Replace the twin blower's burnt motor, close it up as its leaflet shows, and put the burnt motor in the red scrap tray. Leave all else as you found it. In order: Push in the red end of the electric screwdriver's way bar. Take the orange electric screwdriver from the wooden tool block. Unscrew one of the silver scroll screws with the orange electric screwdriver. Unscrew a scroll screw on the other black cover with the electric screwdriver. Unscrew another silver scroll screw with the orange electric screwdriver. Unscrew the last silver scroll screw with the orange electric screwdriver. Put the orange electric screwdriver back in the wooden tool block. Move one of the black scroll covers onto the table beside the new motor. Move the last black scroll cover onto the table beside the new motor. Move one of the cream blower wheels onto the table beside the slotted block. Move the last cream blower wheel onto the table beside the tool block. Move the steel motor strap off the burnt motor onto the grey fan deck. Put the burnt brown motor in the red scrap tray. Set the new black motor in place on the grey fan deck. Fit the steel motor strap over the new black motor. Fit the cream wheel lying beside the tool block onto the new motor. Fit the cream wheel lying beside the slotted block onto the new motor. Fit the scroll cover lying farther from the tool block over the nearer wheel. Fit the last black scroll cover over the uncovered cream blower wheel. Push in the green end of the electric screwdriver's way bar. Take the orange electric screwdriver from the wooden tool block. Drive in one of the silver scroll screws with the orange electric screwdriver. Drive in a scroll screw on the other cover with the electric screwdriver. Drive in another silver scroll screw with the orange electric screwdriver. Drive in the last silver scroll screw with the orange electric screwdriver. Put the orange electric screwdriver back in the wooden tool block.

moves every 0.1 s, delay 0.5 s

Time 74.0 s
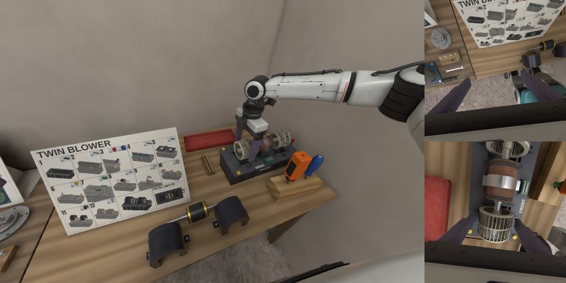C542 R535607357500600500535500406100e591524310 L406545275500600500597500524128e370506216

R499500500500500500490
R495500498500500500490
R490500496
R484500494
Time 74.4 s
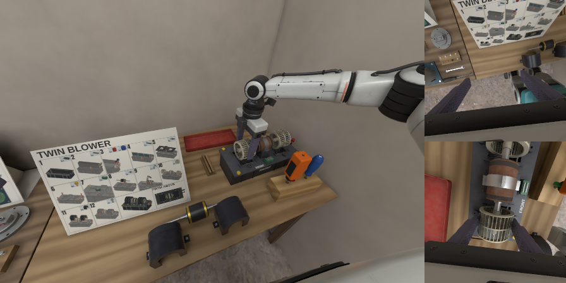C542 R535607357500600500535500406079e591524310 L406545275500600500597500524128e371506216

R479500492
R476500491
R477499491
R480496492
R484492494e490494502
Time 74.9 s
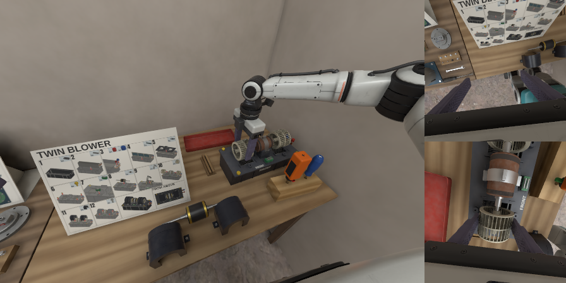C542 R532607356500600500535500406079e590524311 L406545275500600500597500524128e370506216

R491485497e494490500
R497480499e499489498
R500476499
R501475500
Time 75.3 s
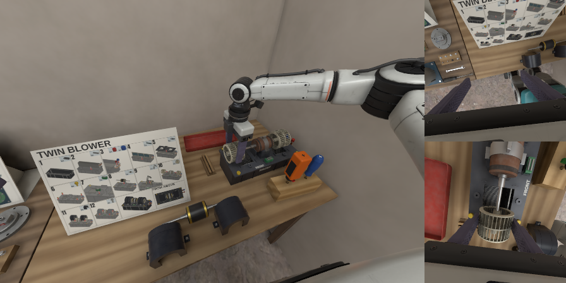C542 R522606352500600500535500406079e584523313 L406545275500600500597500524128e371506216

R500480500
R500487500
R500494500
hold
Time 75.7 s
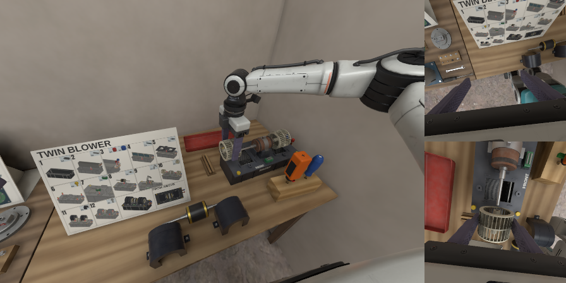C541 R518599351500600500535500406079e582520313 L406545275500600500597500524128e371506216

hold
R499496500
R497494498500499500500
R491501493500495500500
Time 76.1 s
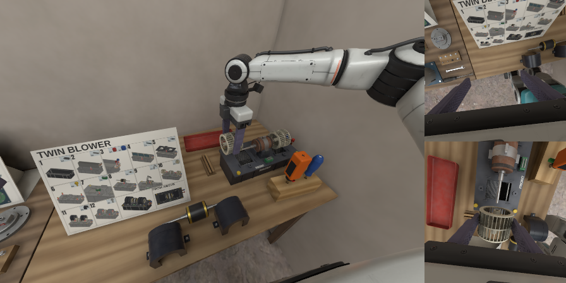C542 R518592351500600500535500406079e582517312 L406545275500600500597500524128e371506216

R484512487500491500500
R477524482500487500500
R472532478500485500500e481509507
R470535476500484500500
R470535477500484500500
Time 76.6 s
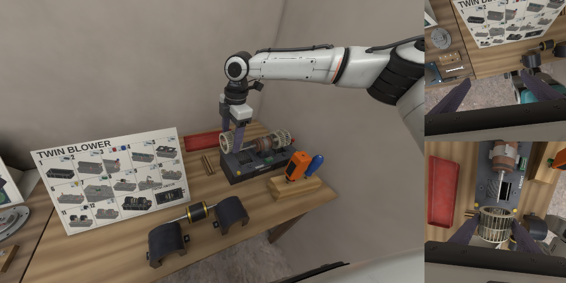C542 R518590351500600500536500407079e582516312 L406545275500600500597500524128e370506216

R473538479500485501500
R478540483500488501500
R488540490500493500500e486518503
R496537496e489515502
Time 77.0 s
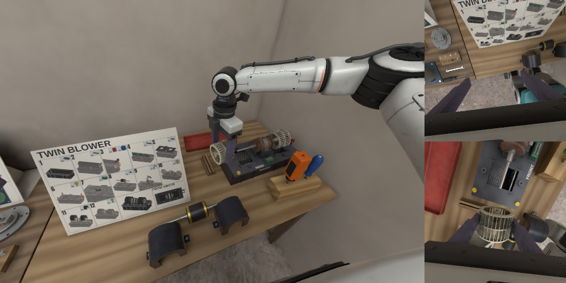C542 R508600343500600500552500415079e576519315 L406545275500600500597500524128e370506216

R499528499e497515501
R500519501501500501500e497512501
R500513500
R500509500500500500515
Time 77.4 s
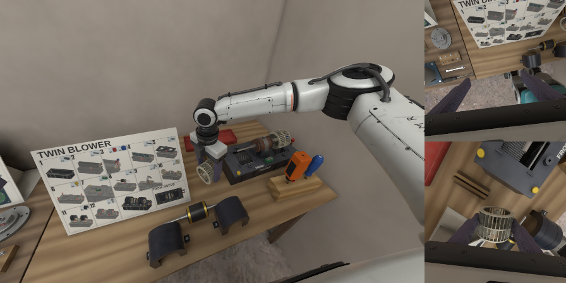C542 R496617334500600500570499428079e566527318 L406545275500600500597500524128e371506216

R500505500
hold
hold
hold
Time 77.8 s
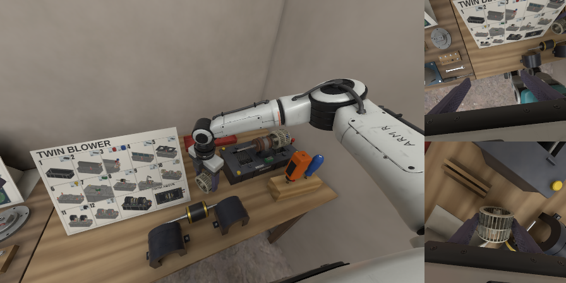C542 R495629333500600500571500430079e563533318 L406545275500600500597500524128e371506216

hold
hold
hold
R500493500
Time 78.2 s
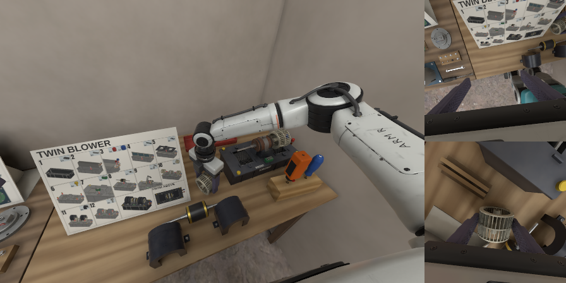C541 R495632334500600500571500430093e562535318 L406544275500600500597500524128e371506216

R500485500
R500472500
R501461500
R507454504500501500500e513473496
R516453508500502500500
R528460514500504500500
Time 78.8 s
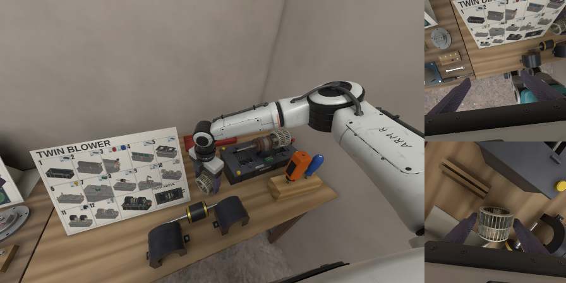C542 R495630333500600500571500430094e562534318 L406545275500600500597500524128e371506216

R538470519499506500500
R545479522499507500500
R547484524500507499503e534494489
R547486524500508499500e529494489
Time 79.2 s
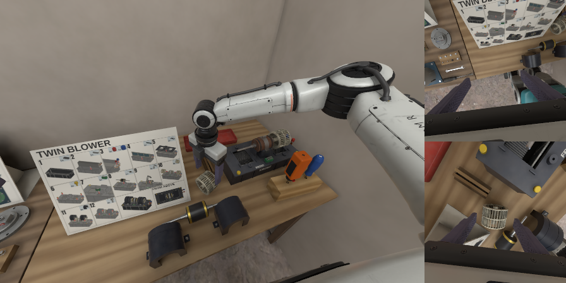C542 R497612335500600501571501429094e566525317 L406544275500600500597500524128e371506216

R547486524500508499500e528497488
R548486524500507499500e526499488
R548486524500507500500e524500488
R548486524500508500500e519500490
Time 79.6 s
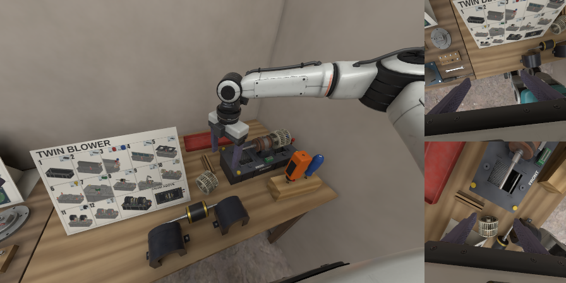C542 R515600343499600500564501423094e581520313 L406544275500600500597500524128e371506216

R548486524500508499500e515499491
R547486524500507499500e512499492
R547486524500507499503e508498494
R547487523500507499500
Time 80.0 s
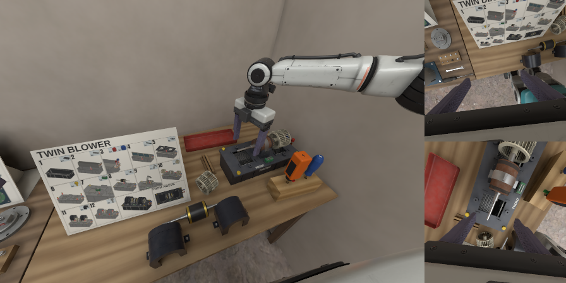C542 R536594353500600500555500416097e594519308 L406545275500600500597500524128e371506216

R545490522501507499500
R534502517501506499500
R522513511500504500500
R511516506
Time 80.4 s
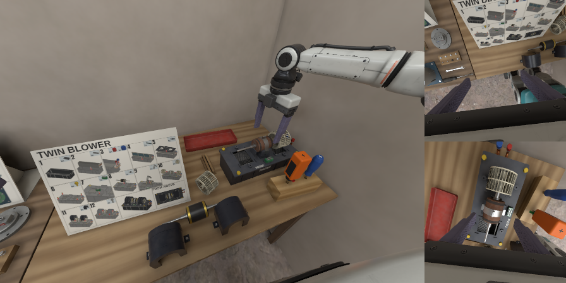C542 R557587364499600500545500411097e601519303 L406545275500600500597500524128e370506216

R504513503
R500507501501500499500
hold
R500500500
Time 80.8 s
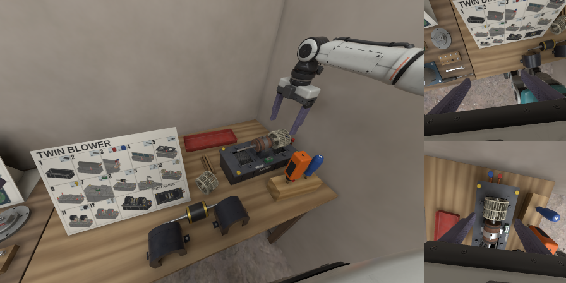C541 R574586372500600500536500407100e603519302 L406545275500600500597500524128e370506216

hold
R500501500
R500504500
R500509500
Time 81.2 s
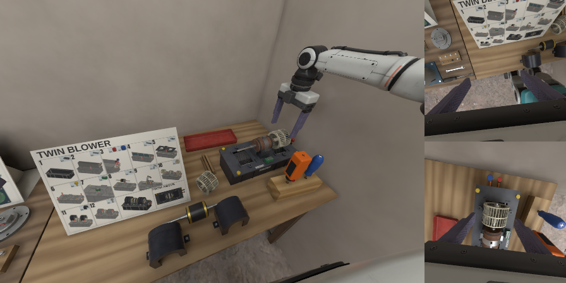C542 R576590373500600500535500406100e603522303 L406545275500600500597500524128e371506216

R500517500
R500524500
R500527500e500506501
R500526500
R499519500
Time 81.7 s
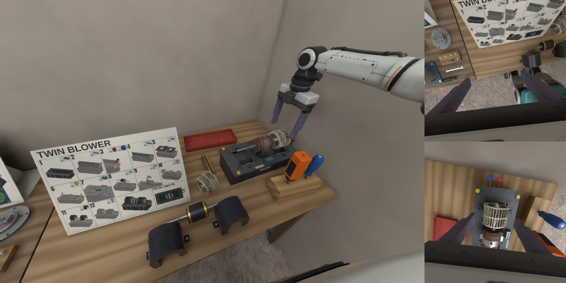C542 R577591373500600500535500406100e604522303 L406545275500600500597500524128e371506216

R500512500
R500505500
hold
hold
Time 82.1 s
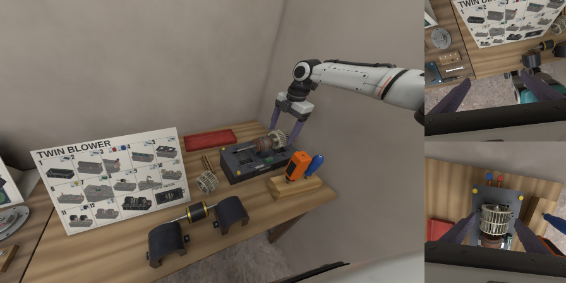C542 R577601373500600500535500406100e604525303 L406545275500600500597500524128e370506216

R500500500500500500460
R500500500500500500460
R500500500500500500460
R500500500500500500460
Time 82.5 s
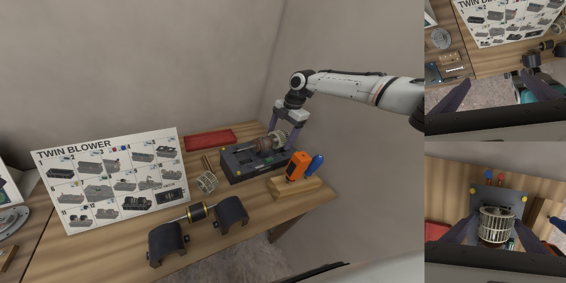C542 R576607373500600500535500406100e604527304 L406545275500600500597500524128e370506216

R500500500500500500490
R500500500500500500490
R501500500500500500490
R505500501
R510500504
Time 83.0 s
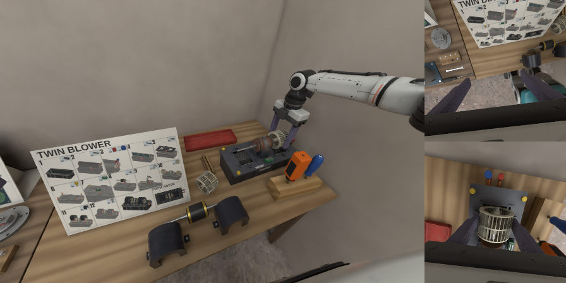C542 R576607373500600500535500406079e604527304 L406545275500600500597500524128e371506216

R516500506
R520500508
R523500509
R523499509
R520496508
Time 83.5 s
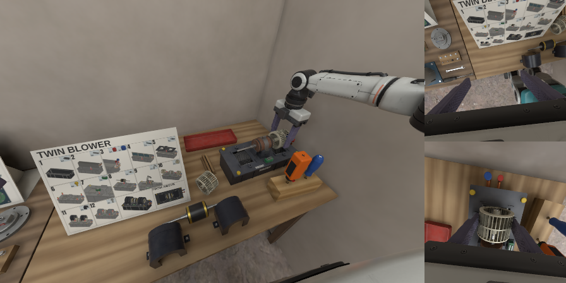C542 R578607373500600500535500406079e604528304 L406545275500600500597500524128e371506216

R515492506
R508485503
R502478501
R500475500
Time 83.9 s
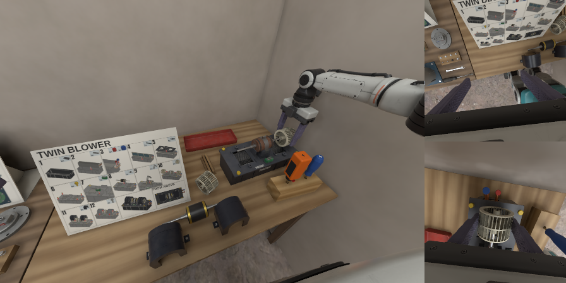C542 R587607377500600500535500406079e604529304 L406545275500600500597500524128e370506216

R500476500e498489500
R500481500e497488500
R500487500e498493500
R500494500
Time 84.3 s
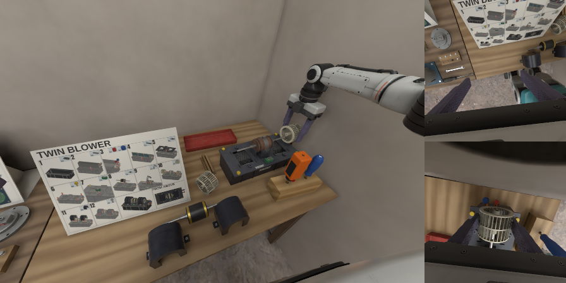C542 R592602379500600500535500406079e603529304 L406545275500600500597500524128e370506216

hold
hold
hold
R500494500
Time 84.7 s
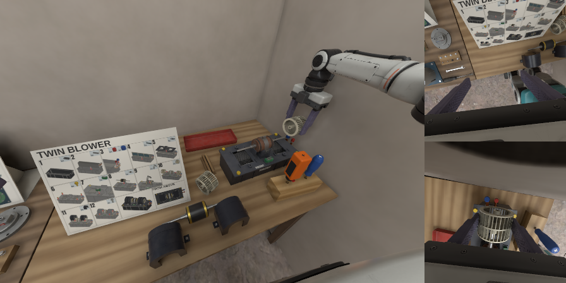C542 R593592379500600500535500406079e602524304 L406545275500600500597500524128e371506216

R499486499
R498475498
R496467494
R490465484
R483469473
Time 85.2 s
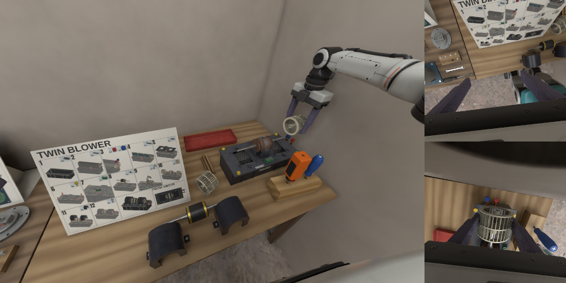C542 R593592379500600500535500406079e602524304 L406545275500600500597500524128e371506216

R476479463e521489480
R472490457
R470497454
R470498454
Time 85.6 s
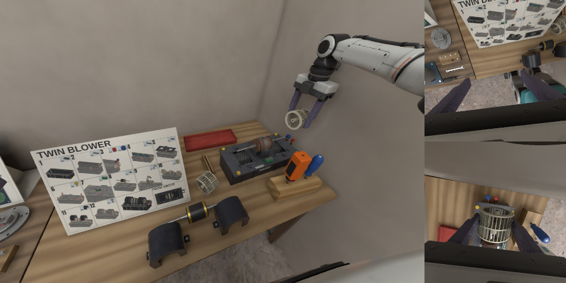C542 R592582378500600500535500406079e602520303 L406545275500600500597500524128e370506216

R469498454
R469498454
R469499454e507498491
R469499454e504495493
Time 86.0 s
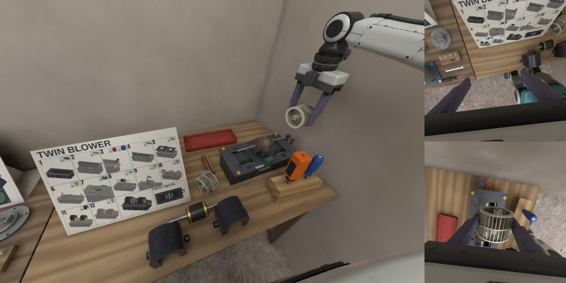C541 R582572363501600501535501406079e611516294 L406545275500600500597500524128e371506216

R470501454
R471505455
R474519462
R480535471
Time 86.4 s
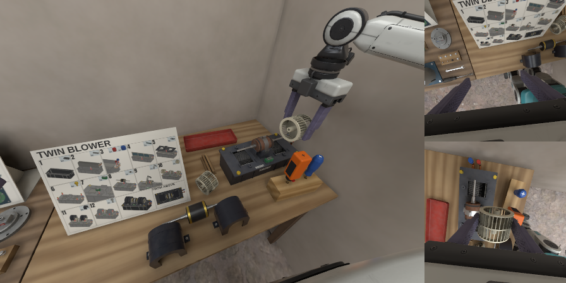C542 R568571343501600501535501406079e618517288 L406545275500600500597500524128e371506216

R489547483
R495552493e502513503
R499554498
R500554500
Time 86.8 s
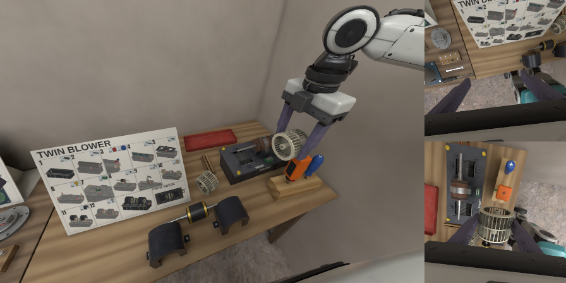C542 R555571324501600501535501406079e619515286 L406545275500600500597500524128e371506216

R500554500
R499553500
R499549500e493512510
R500543500
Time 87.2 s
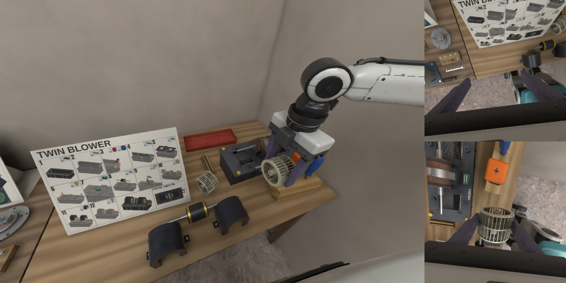C542 R549590315501600500535500406079e619520288 L406545275500600500597500524128e370506216

R501532500
R500521499e499516502
R500514500e498511502
R500510500500500500515e498507502
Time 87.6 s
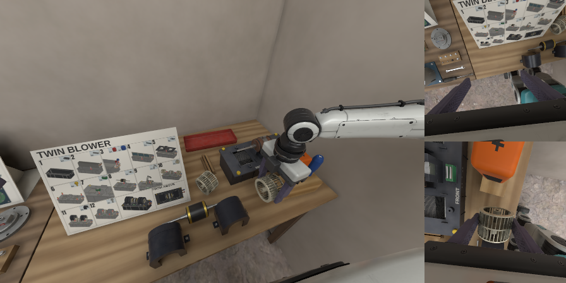C542 R549614315501600500535500406079e617527291 L406545275500600500597500524128e370506216

R500505500e499502501
Re500500500
hold
hold
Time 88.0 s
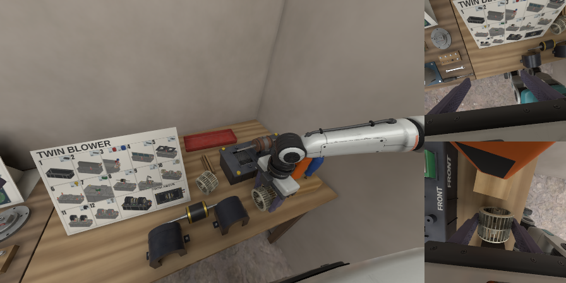C542 R549629315500600500535500406079e615533294 L406545275500600500597500524128e371506216

hold
R500495500
R500488500
R500477500
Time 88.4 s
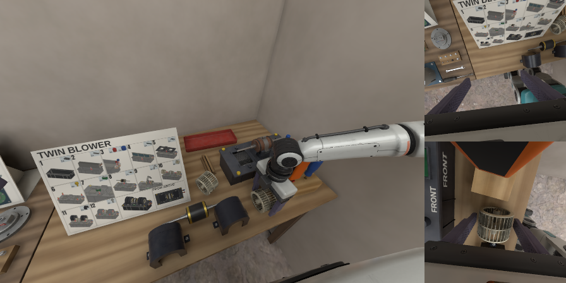C542 R549633315500600500535500406094e615535295 L406545275500600500597500524128e370506216

R500467500
R500459500
R500454501500500499495
R501453507
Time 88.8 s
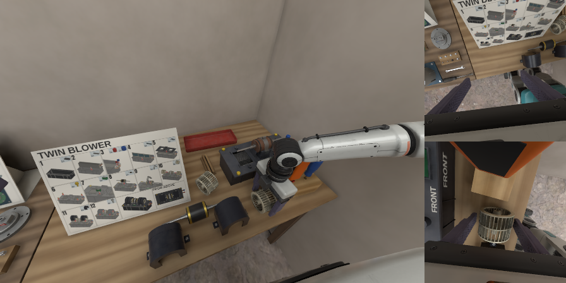C542 R549632315500600500535500406094e615535295 L406545275500600500597500524128e370506216

R501455515499500500483e499485498
R503462526e495485502
R504470536500500500468e492488506
R505479544e489491510
